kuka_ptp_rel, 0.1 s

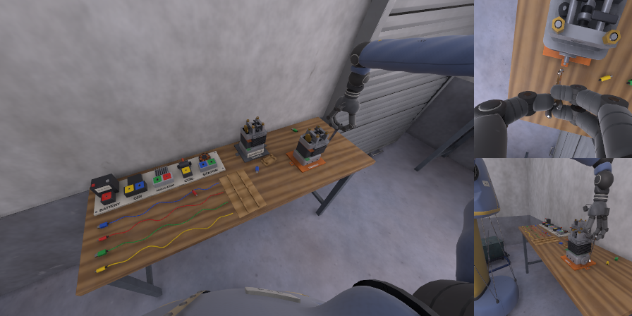R joints 106 47 -126 69 -76 18 80, 855 -597 198, -8 -4 -100, 86 50 -9, 0, tips 0 -10 158, 15 6 159, -15 10 160. Torso joints 760. Base. Head -4 47. Camera 137 -14 795, 67 -4 -74, -6 -100 -1

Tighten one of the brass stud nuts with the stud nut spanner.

PTP_REL {A1 0.35, A2 -0.09, A3 -0.90, A4 0.36, A5 0.98, A6 -0.47, A7 -7.04}
